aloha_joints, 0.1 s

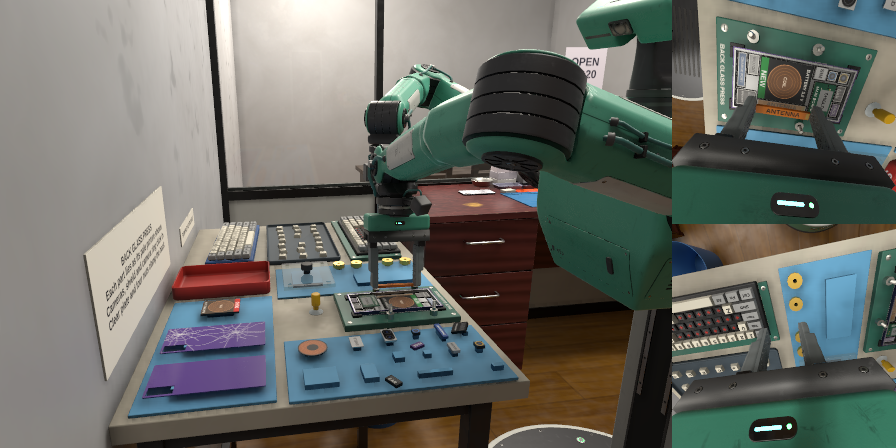R joints 132 51 -123 124 -68 78 -118, 458 -236 117, 0 0 -100, -2 100 0, 36. L joints 110 9 -107 103 105 -82 -1, 485 -28 49, 2 15 -99, 100 2 3, 68. Torso joints 465. Base. Camera 692 735 377, -12 -95 -27, -99 13 -1
[1.925, 0.165, -1.864, 1.797, 1.841, -1.428, -0.010, 0.62, 2.308, 0.893, -2.140, 2.162, -1.182, 1.366, -2.062, 0.33, 0.465, 0.000, 0.000, 0.000]

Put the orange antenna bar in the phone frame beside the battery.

[1.907, 0.164, -1.875, 1.801, 1.820, -1.414, -0.003, 0.60, 2.307, 0.893, -2.140, 2.162, -1.182, 1.366, -2.063, 0.33, 0.465, 0.000, 0.000, 0.000]
